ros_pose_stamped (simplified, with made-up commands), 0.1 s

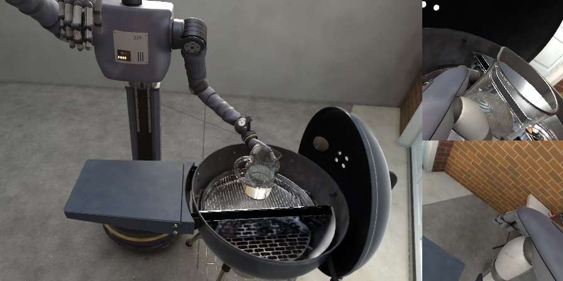R 471 -15 1319, 0 0 -100, 100 0 0, 96, tips 15 -12 123, 21 106 124, 4 106 125, -13 107 122, -28 104 102. L 337 532 800, 91 -20 -38, -21 -98 0, 96, tips 9 11 122, 20 -106 124, 2 -106 125, -14 -108 121, -28 -101 104. Camera 1177 219 1554, -80 9 -60, 4 99 9
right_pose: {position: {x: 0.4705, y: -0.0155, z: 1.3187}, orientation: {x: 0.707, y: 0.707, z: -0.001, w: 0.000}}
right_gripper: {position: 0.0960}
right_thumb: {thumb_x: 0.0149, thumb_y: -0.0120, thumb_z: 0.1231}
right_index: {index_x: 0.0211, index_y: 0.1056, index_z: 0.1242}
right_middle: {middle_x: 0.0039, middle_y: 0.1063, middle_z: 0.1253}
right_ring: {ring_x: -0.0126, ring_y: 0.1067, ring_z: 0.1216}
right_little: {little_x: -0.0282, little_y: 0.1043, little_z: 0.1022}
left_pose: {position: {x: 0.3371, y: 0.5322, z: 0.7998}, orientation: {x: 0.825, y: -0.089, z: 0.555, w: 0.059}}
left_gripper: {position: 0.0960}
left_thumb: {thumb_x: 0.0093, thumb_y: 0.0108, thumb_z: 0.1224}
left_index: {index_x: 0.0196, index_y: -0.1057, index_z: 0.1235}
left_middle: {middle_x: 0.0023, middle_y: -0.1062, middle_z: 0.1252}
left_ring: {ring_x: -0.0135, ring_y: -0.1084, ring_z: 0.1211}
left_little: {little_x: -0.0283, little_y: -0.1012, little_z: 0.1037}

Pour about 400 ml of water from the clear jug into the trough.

right_pose: {position: {x: 0.4698, y: -0.0174, z: 1.3188}, orientation: {x: 0.707, y: 0.707, z: 0.000, w: 0.000}}
left_pose: {position: {x: 0.3354, y: 0.5327, z: 0.8120}, orientation: {x: 0.824, y: -0.089, z: 0.556, w: 0.058}}
left_gripper: {position: 0.0855}
left_thumb: {thumb_x: 0.0160, thumb_y: -0.0373, thumb_z: 0.1223}
left_index: {index_x: 0.0199, index_y: -0.0798, index_z: 0.1281}
left_middle: {middle_x: 0.0043, middle_y: -0.0889, middle_z: 0.1262}
left_ring: {ring_x: -0.0123, ring_y: -0.1014, ring_z: 0.1229}
left_little: {little_x: -0.0283, little_y: -0.1049, little_z: 0.1019}
